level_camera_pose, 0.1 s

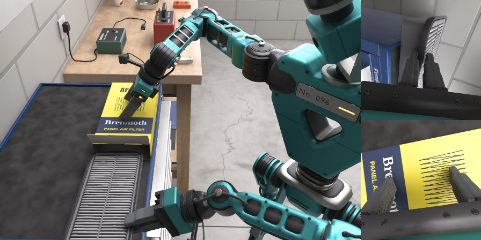R -161 621 891, -56 83 1, 2 0 100, 94. L -101 641 476, -92 39 0, -39 -92 4, 14. Camera 698, 0 60 80, 100 0 0
R460655473444583501502500600094 L475660369408539500461408504014

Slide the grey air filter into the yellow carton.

R460656473445584501502500600094 L475660371408540501460408505000
